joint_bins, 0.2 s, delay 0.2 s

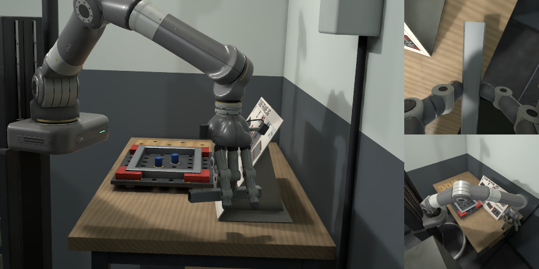R joints 39 46 29 74 -44 76 24, 678 -245 104, 1 0 -100, 59 -80 1, 18, tips 0 -23 175, 30 102 174, 0 19 177, -30 95 176. Torso joints 719. Base. Camera 1007 -1409 483, -31 93 -21, 95 33 4

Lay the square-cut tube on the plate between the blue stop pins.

138 106 134 166 139 108 140 7 128 128 128 128 128 128 128 128 128 128 128 128 128 128 128 128
